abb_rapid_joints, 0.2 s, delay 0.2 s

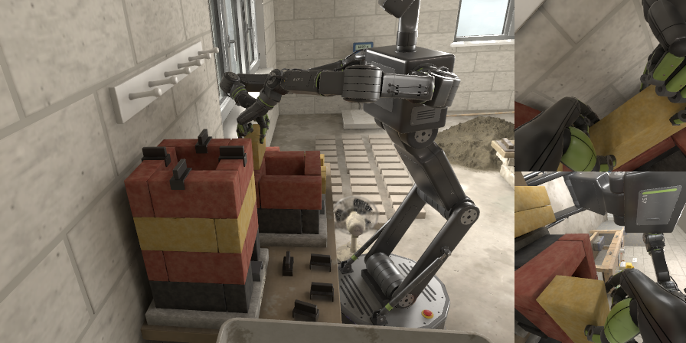R joints 75 28 -59 59 124 -98 -141, 540 -91 338, 23 69 -68, -94 33 1, 31, tips 15 16 124, 17 80 126, 7 45 62, -10 43 56, -22 42 51. L joints 105 22 -103 89 74 -58 55, 577 14 342, 0 0 -100, -94 34 0, 32, tips 15 -14 124, 14 -77 125, 6 -45 62, -10 -43 56, -22 -42 51. Torso joints 461. Base. Camera 778 1197 813, -16 -88 -44, -98 21 -7
T_ROB_R: MoveAbsJ [74.6,28.1,-59.3,59.1,124.0,-98.2,-141.1], vmax, fine, tool0;
T_ROB_R: g_MoveTo 31.4;
T_ROB_R: Set_thumb [15.5,16.1,124.4];
T_ROB_R: Set_index [16.7,79.6,125.6];
T_ROB_R: Set_middle [6.5,45.3,62.4];
T_ROB_R: Set_ring [-9.9,43.1,56.0];
T_ROB_R: Set_little [-21.6,41.7,50.7];
T_ROB_L: MoveAbsJ [104.7,21.8,-103.1,88.6,73.9,-58.3,54.6], vmax, fine, tool0;
T_ROB_L: g_MoveTo 32.3;
T_ROB_L: Set_thumb [15.0,-14.0,124.4];
T_ROB_L: Set_index [14.3,-77.5,125.3];
T_ROB_L: Set_middle [6.4,-45.1,62.2];
T_ROB_L: Set_ring [-10.0,-43.1,55.6];
T_ROB_L: Set_little [-21.8,-41.6,51.1];
Set_torso [460.8];
Set_base [0.0,0.0,0.0];

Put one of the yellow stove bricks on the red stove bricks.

T_ROB_R: MoveAbsJ [74.5,28.4,-59.2,59.6,124.0,-98.1,-141.1], vmax, fine, tool0;
T_ROB_R: g_MoveTo 16.3;
T_ROB_R: Set_thumb [14.2,47.2,116.4];
T_ROB_R: Set_index [18.9,49.2,117.5];
T_ROB_R: Set_middle [6.6,45.3,62.3];
T_ROB_R: Set_ring [-10.0,43.0,55.8];
T_ROB_R: Set_little [-21.2,41.7,50.6];
T_ROB_L: MoveAbsJ [104.7,21.9,-102.9,88.6,74.1,-58.4,54.3], vmax, fine, tool0;
T_ROB_L: g_MoveTo 17.1;
T_ROB_L: Set_thumb [16.1,-45.3,116.5];
T_ROB_L: Set_index [18.6,-46.8,116.4];
T_ROB_L: Set_middle [6.4,-44.6,62.5];
T_ROB_L: Set_ring [-10.3,-42.5,55.7];
T_ROB_L: Set_little [-21.4,-41.6,51.1];
Set_base [-0.1,0.0,0.0];
